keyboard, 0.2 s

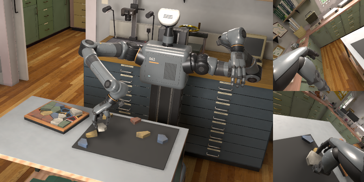R -132 913 1510, 4 100 0, -98 4 -19, 22, tips 16 18 124, 26 70 125, 6 44 64, -13 42 58. L 508 606 1493, 0 100 0, 1 0 100, 96, tips 17 13 122, 29 -106 123, 6 -107 125, -18 -107 121. Base. Camera 990, 3 42 91, 100 -6 0

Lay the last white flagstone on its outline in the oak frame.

R> a22 w13 e15 l2 x15
